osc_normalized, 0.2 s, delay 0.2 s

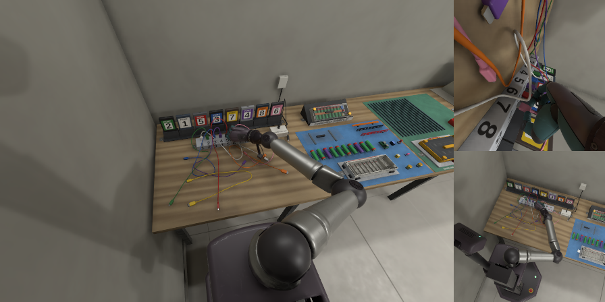R 673 -23 61, 92 6 -39, -7 100 -1, 4, tips 20 33 107, 19 59 108, 7 45 63, -10 43 55, -22 42 50. Base. Camera 15 137 762, 60 -12 -79, -19 -98 0

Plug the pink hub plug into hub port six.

[0.000, 0.000, 0.000, 0.040, 0.006, 0.012, 1.00, 0.000, 0.000, 0.000, 0.000, 0.000, 0.000, 0.000, 0.000, 0.000, 0.000, 0.000, 0.000, 0.000, 0.000, 0.000, 0.000, 0.000, 0.000]
